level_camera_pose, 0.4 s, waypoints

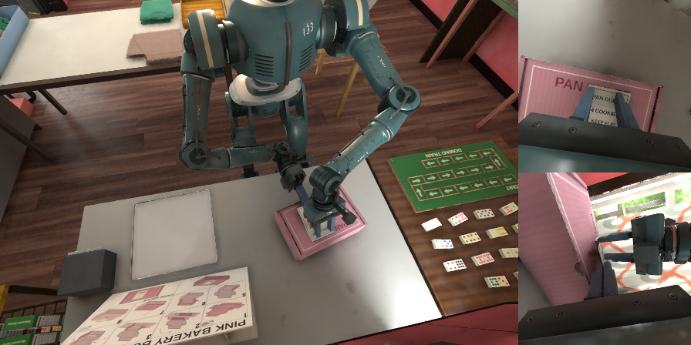R 148 734 299, 39 9 -92, 4 -100 -8, 1. L 192 738 215, 15 93 -35, -92 0 -40, 35. Base. Camera 831, -1 87 49, 100 1 0
R537683325539509408504400492001 L548685304515593465408500460035 B500500500

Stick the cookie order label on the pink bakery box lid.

R537683325539509408504400492013 L548686304
